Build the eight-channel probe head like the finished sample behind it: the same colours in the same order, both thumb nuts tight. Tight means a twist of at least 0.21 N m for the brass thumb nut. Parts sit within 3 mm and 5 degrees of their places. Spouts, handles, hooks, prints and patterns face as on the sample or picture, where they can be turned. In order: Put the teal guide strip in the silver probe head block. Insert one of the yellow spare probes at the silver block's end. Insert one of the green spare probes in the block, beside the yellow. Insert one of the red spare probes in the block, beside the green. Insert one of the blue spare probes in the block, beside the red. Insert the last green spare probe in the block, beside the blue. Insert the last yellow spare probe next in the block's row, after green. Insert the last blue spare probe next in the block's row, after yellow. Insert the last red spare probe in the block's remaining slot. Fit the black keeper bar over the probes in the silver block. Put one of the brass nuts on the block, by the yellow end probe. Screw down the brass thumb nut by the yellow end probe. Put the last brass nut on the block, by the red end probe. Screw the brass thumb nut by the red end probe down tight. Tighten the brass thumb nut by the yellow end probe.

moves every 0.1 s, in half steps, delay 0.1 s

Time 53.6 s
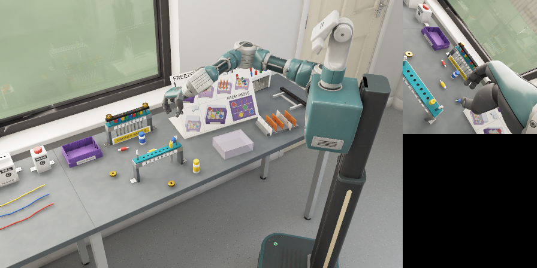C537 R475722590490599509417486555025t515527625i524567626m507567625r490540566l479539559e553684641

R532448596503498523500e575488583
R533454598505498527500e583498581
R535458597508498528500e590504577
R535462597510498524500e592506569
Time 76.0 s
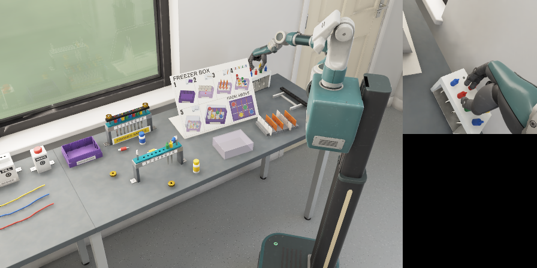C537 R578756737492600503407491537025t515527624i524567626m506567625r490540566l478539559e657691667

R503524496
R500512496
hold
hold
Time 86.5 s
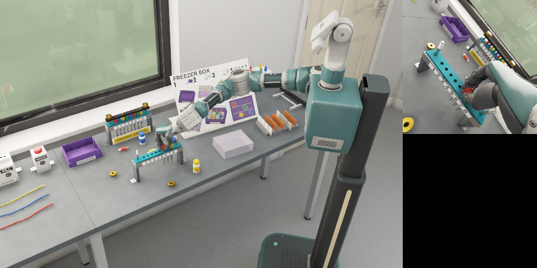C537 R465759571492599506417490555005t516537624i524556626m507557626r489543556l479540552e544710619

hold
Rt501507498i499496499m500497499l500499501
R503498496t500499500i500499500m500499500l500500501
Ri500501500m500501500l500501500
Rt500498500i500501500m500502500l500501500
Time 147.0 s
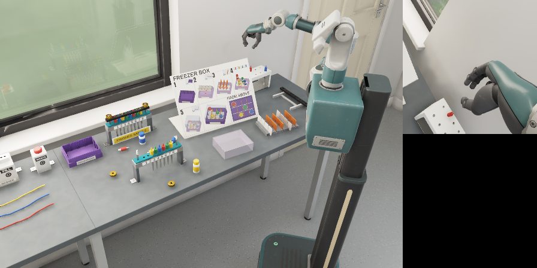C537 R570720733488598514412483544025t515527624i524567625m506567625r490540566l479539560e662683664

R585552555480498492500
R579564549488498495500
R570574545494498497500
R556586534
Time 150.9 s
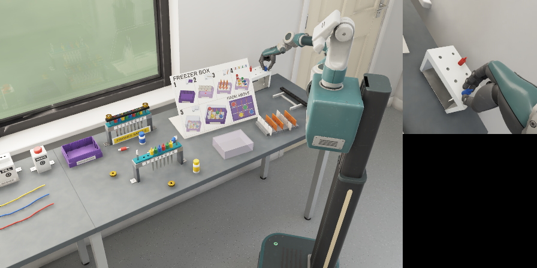C537 R593759748492600504410491543009t515533624i524556626m506558625r490540566l479539560e656690667

Rt500502499i499498499m500499499
Rt501508498i499497498m500498498r500500499l500500499
Rt501513496i498495497m499496497r500500497l501500497
R500490496t501514496m499495498
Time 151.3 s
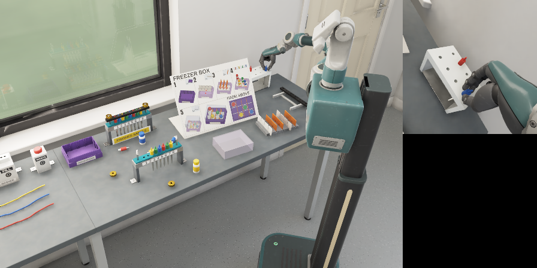C537 R593759748492600504410491543007t515534624i524554625m507557625r490540565l479539559e656690667

R500472496i498493498m499494498r500500497
R500448496r500500497l501500498
R501424497i499492497l500500498
R501410497m500494497r500500497l500500498
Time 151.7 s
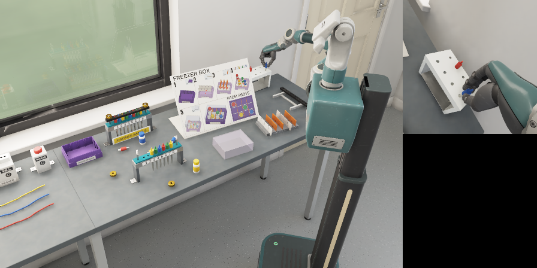C537 R593750747492600504410491543005t515535624i524554626m506556625r490540561l479539555e659689666

R498404496r500500497l500500498e504498498
R495400494e499496498
R485394488t501513496i498495498r500501498l500501498
R467400475502500499500
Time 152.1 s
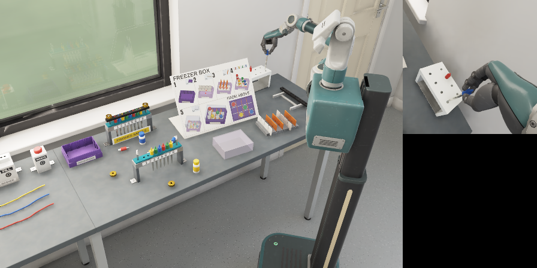C537 R592730747492600504410491543005t515535624i524553625m506556625r491540558l479540553e660687665

R445410463
R428424452505502502500r499501499l500501499
R419438443511502503500
R415450436517502507500
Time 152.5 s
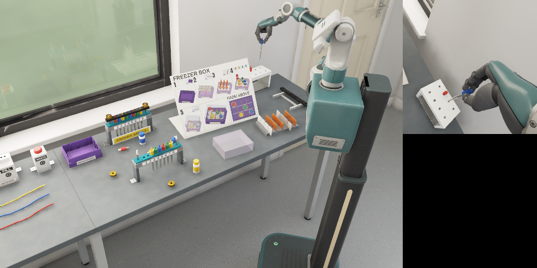C537 R578714738491599508411489544005t515535624i524554625m506556625r490541557l478541552e659684666

R414458434522502511500t501512496r500501499l500501499
R413460432525502514500
R412462431526500516500
R411464429523500518500
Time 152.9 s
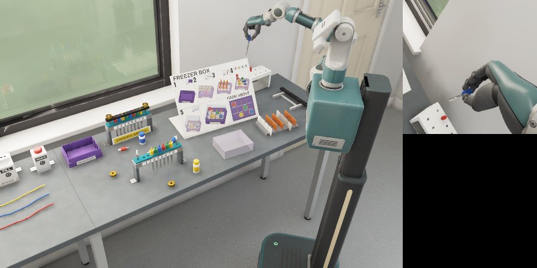C537 R560705726484595525413474542005t515535624i524554625m506556625r490542556l478542551e660683665

R412466431516500519500e475510513
R414466430510500515500
R414466430504500512500
R414468430498500510500
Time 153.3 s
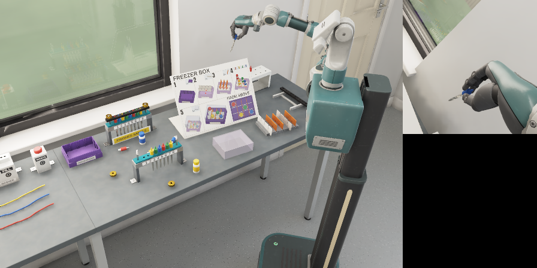C537 R541698712474591533417462540005t515535624i524554625m506556625r490542556l478542551e652685669

R415472427495500507500
R418472425495500507500
R419474423495500507500
R420476420495500507500
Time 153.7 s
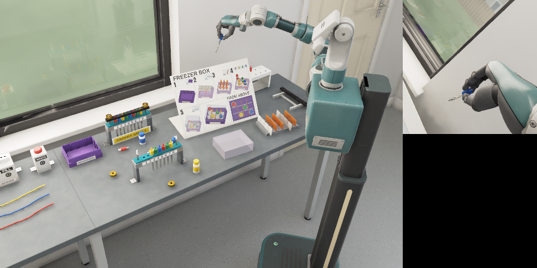C537 R523692697469590529419459541005t515535624i524554625m506556625r490542556l478542551e636688674

R423480416494500505500
R424484415494500505500
R428486413495500507500e412506500
R429490411495500507500e414502495
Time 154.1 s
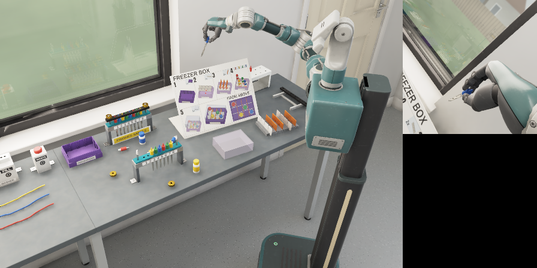C537 R507689680465590525420458543005t515535624i524554625m506556625r490542556l478542551e617691675

R432492409494500505500
R433498406494502505500
R435502405494502505500
R439506403493500504500
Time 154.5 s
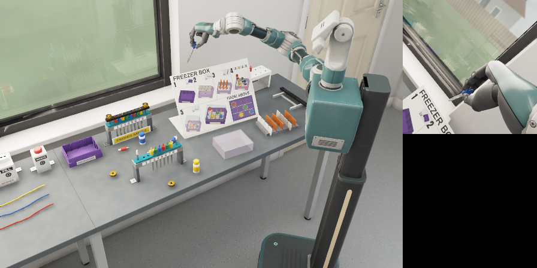C537 R492689661462590522422457546005t515535624i524554625m506556625r490542556l478542551e598692671

R442508402493500504500e420504472
R446512400493500504500e422504466
R447514399493500504500e424506463
R451518397493500504500e427508459
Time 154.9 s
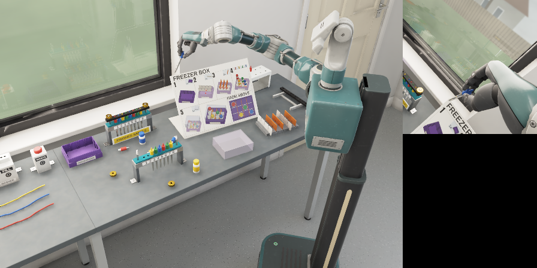C537 R480691640460590517423457548005t515535624i524554625m506556625r490542556l478542551e580693664

R454522398493500504500e430510455
R456522397492500502500e432512452
R457524396492500502500e430510444
R459528395492500497500e432510438
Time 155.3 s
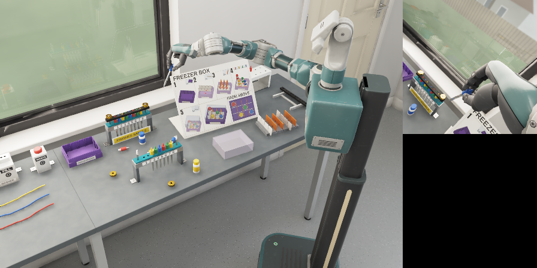C537 R470696619459590512424459551005t515535624i524554625m506556625r490542556l478542551e565695654

R460530397492500488500e429502429
R460530397492502480500e428494418
R459532395493502474500e430488408
R459532395495502473500
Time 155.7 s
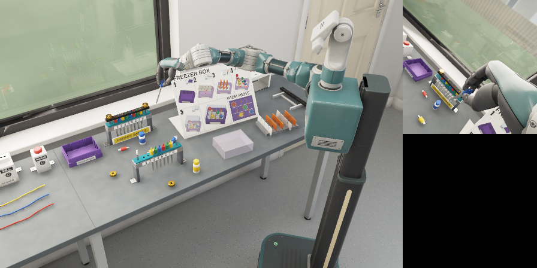C537 R461703598471595507420472554005t515535624i524554625m506556625r490542556l478542551e551694637

R462534396497502472500
R464534397498502474500
R465536394500500478500t500512496r500501500
R467540398502500486500
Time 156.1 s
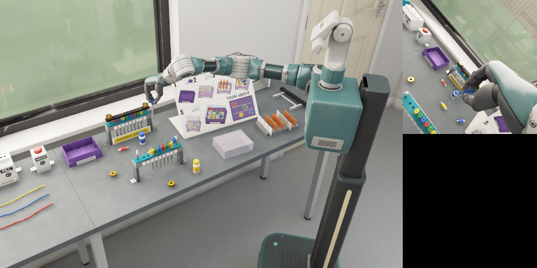C537 R454711576490599505417489555005t515535624i524554625m506556625r490542556l478542551e540691614

R473546404e477490404
R480548427
R490542460
R499532485
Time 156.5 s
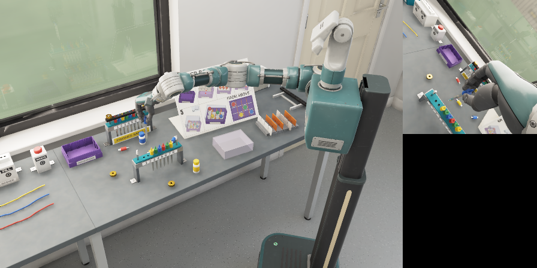C537 R450720562493600506417490555005t515536624i524554625m506556625r490543556l478542551e537690600

R501514497
R502502499500500500500e499474503
R504498498
hold
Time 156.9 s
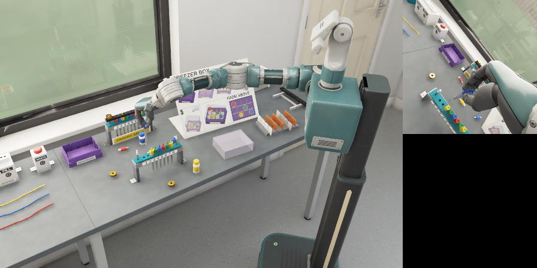C537 R449723561492600506417490555005t514536624i524554625m506556625r490543556l478542551e537689599

hold
hold
hold
R504498500
hold
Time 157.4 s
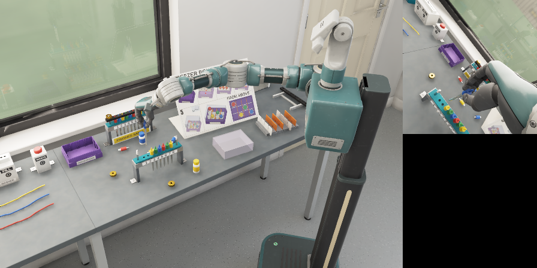C537 R449723561493600506417490555005t514536624i524554625m506556625r490543556l478542551e537689599

R503500501
hold
hold
Rl501499501
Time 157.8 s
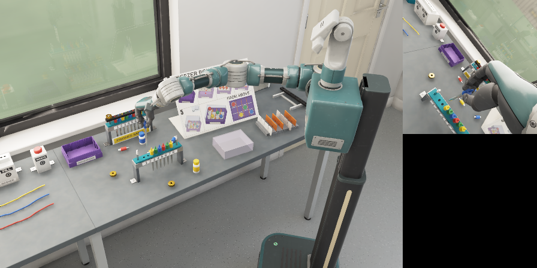C537 R449723561492600506417490555005t514536624i524554625m506556625r490543556l478542551e537689600

R504498498m500495498
hold
Rl501499501
hold
Rl501499501
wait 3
R502514499499500498500
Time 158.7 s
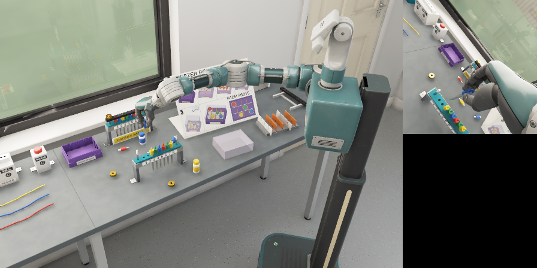C537 R450723561492600506417490555005t514536624i524554625m506557625r490543556l479540552e537689600

R502532499
R501550497501500497500e499506498
R501558497501500497500e501508497
R502548499
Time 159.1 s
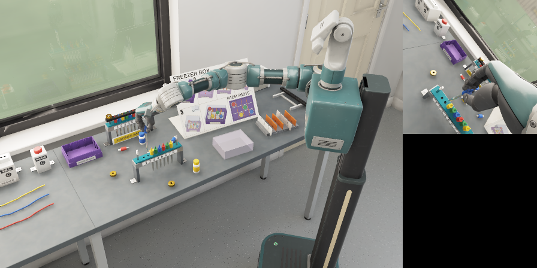C537 R449732561494600506417492555005t514536624i524554625m506557625r490543556l479540552e537691600

R504538498
R504542498
R504550498
R502562499
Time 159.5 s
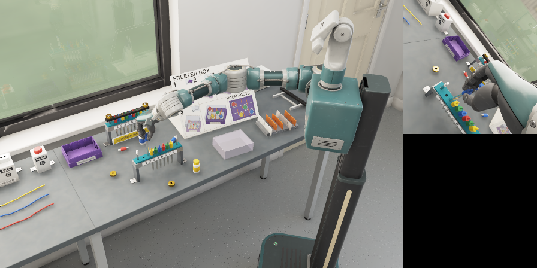C537 R449741561495600506417492555005t514536624i524554625m506557625r490543556l479540552e537696600

R502566499
R504568498
R504562498
R503546496
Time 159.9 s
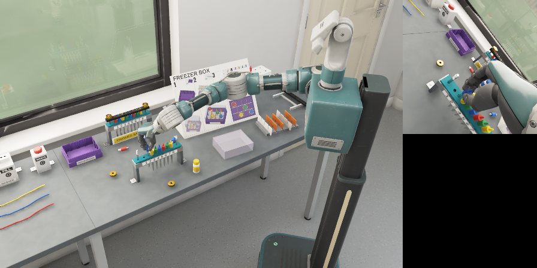C537 R449753561495600506417492555005t514536624i524554625m506557625r490543556l479540552e538702599

R503528496e500508491
R504512498
hold
hold
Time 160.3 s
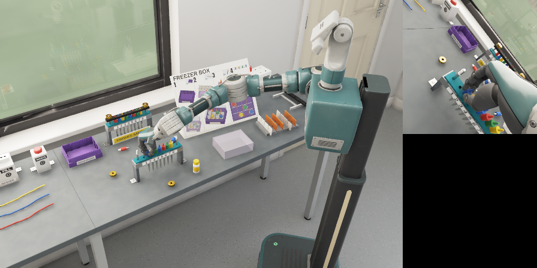C537 R449759561494600506417492555005t514536624i524554625m506557625r490543556l479540552e538705598

hold
R501500497t500506498i499497499m500497499l500499501
Rt500499500i500499500m500499500l500500501
Ri500501500m500501500l500501500
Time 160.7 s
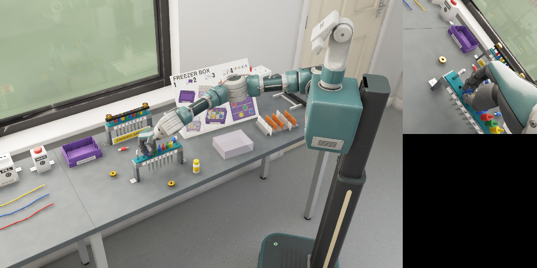C537 R449759561494600506417492555006t514535624i524554625m506557625r490543556l479539553e538705598

Rt500499500i500502500m500502500l500501500
Rt500498500i500503500m500503500
Rt500497500i500503500m500503500
Rt500492500i500511500m500508500r500498503l501499502
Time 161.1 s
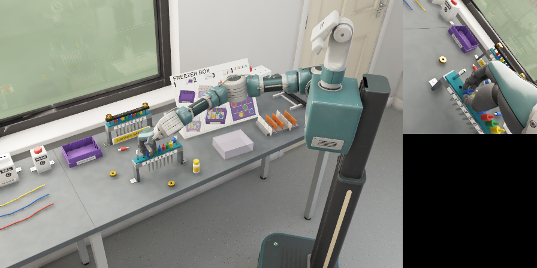C537 R449759561494600506417492555011t514533624i524557625m506560626r490543556l478540553e538705598

Rt501494500r500497504l501499504
Ri500507500r500497504l500499503
Rr500499505
Rm501500500r500500504l500500502
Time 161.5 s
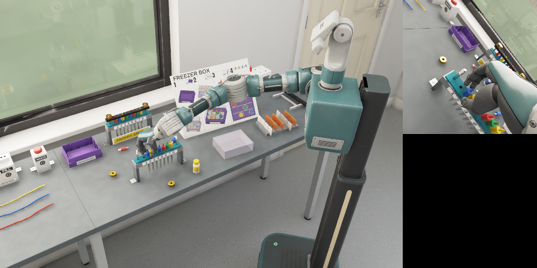C537 R449759561494600506417492555025t515527624i524567625m506567626r490540561l478539556e538705598

hold
R502488499r500500502
R504472498r500500502l500500502
R504446498
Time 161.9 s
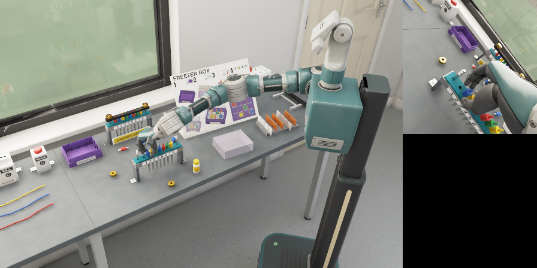C537 R449757561494600506417492555025t515527624i524567625m507567625r490540565l479539558e538704598

R503418501
R506396508
R514390522e500446530
R523396540e505446549
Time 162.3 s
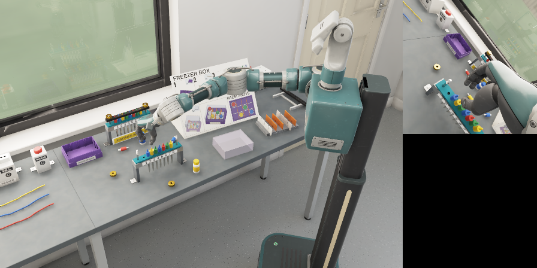C537 R450737563494600506417492555025t515527624i524567625m507567625r490540566l478539559e537695603

R530406559498500501500
R540420574498500505500
R547432586500498513500
R551446590500498522500
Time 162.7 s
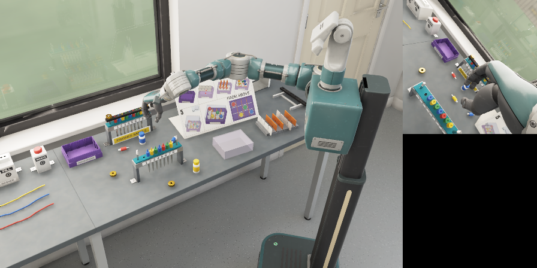C537 R457720577489599505417488555025t515527624i524567625m507567625r490540566l478539559e542688621

R555454593500498527500e558496616
R557460592504498529500e571500614
R559462591506498529500e577500604
R559468591506498524500e579506592
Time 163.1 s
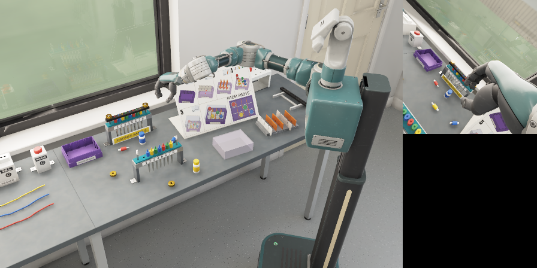C537 R468712598469595507421470553025t515527624i524567625m507567625r490540566l478539559e556688645

R555462593507498519500e584498585
R555466593510498511500e586494575
R555470593508500503500e581492561
R555472593508500498500e586492557
